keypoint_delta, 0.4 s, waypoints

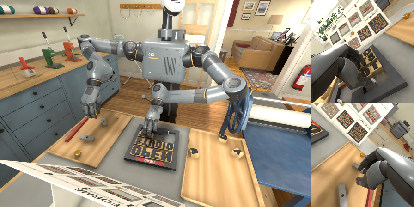R -285 426 548, 0 100 0, -21 0 -98, 18, tips 17 30 123, 25 64 125, 6 64 125, -13 40 67. L -20 498 497, -8 94 -33, 21 34 92, 39, tips 17 -19 123, 26 -74 125, 6 -74 124, -13 -41 66. Base. Camera 538, 1 55 84, 100 -2 0

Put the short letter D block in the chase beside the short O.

R500500500t500500500i500500500m500500499r500500500 L497489490503499507504507513t500500500i500500500m500500500r500500500 B500500500
